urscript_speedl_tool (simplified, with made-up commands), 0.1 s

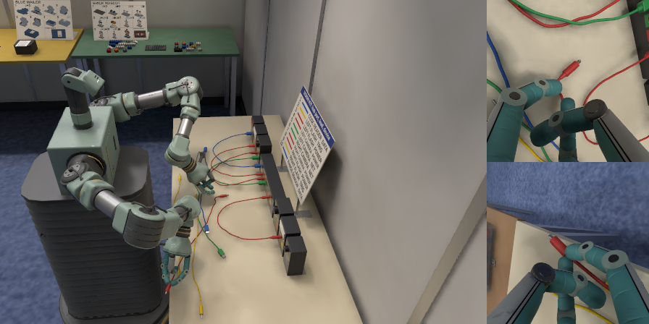R -193 1082 777, -18 73 -66, 18 69 70, 14, tips 0 29 102, 8 1 144, -9 2 144. L -84 1069 1226, 56 82 13, 80 -57 19, 24, tips 0 -29 102, 14 -8 147, -13 -8 147. Base. Camera 1127, 2 60 80, 100 -4 0

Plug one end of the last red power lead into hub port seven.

right: speedl(in_tool([0.000, 0.000, 0.000, 0.00, 0.00, 0.00]), a=5)
right: rq_move(255)
right: set_thumb([0.000, 0.000, 0.000])
right: set_index([0.000, 0.000, 0.000])
right: set_middle([0.000, 0.000, 0.000])
left: speedl(in_tool([0.004, 0.014, 0.049, -0.10, 0.07, -0.11]), a=5)
left: rq_move(212)
left: set_thumb([0.000, 0.000, 0.000])
left: set_index([0.000, 0.000, 0.000])
left: set_middle([0.000, 0.000, 0.000])
set_base([0.000, 0.000, 0.00])
